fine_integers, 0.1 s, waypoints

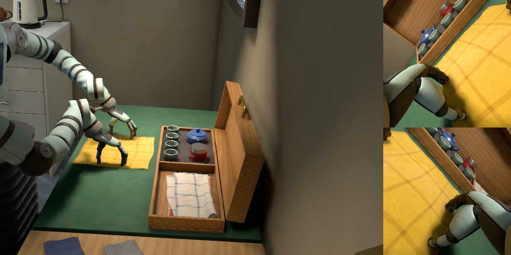R 417 120 792, 0 0 -100, 100 -1 0, 66, tips 13 0 105, 18 78 105, 3 79 105. L 423 324 792, 1 0 -100, -100 2 -1, 66, tips 13 1 104, 17 -78 105, 3 -78 105. Base. Camera 630 -1145 1483, 3 92 -40, 100 0 8
41687,12013,79191,22334,22040,31,6625,1265,-25,10452,1750,7810,10526,320,7910,10454,42294,32415,79198,-21973,22364,-91,6613,1259,53,10420,1745,-7814,10505,317,-7825,10471,0,0,0

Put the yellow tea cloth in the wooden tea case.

41711,12033,78948,22355,22079,0,4905,1265,1075,10452,1750,6710,10526,320,6710,10554,42272,32458,78881,-22033,22438,11,4671,1259,-1247,10420,1745,-6614,10505,317,-6625,10471,-2,-67,-1
